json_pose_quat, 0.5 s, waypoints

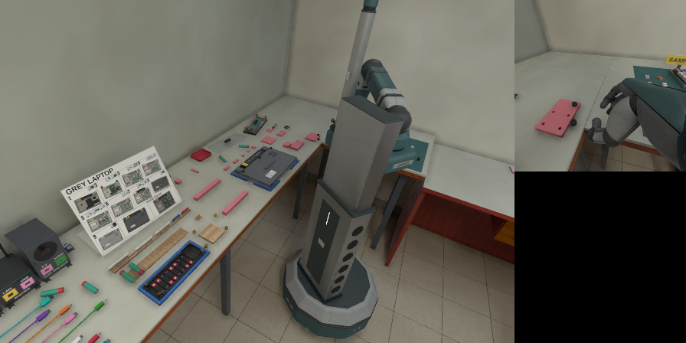R 229 563 865, -31 56 -77, 87 49 0, 13, tips 17 27 107, 17 67 108, 6 44 74. Base. Camera -917 -735 1737, 36 73 -58, 91 -41 5
{"arm": {"position": [0.229, 0.563, 0.865], "rotation": [0.295, -0.475, -0.811, -0.173], "gripper": 0.013, "thumb": [0.017, 0.027, 0.107], "index": [0.017, 0.067, 0.108], "middle": [0.006, 0.044, 0.074]}, "base": [0.000, 0.000, 0.000]}

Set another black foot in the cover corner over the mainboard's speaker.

{"arm": {"position": [0.194, 0.617, 0.825], "rotation": [0.302, -0.444, -0.828, -0.160], "middle": [0.006, 0.044, 0.073]}}
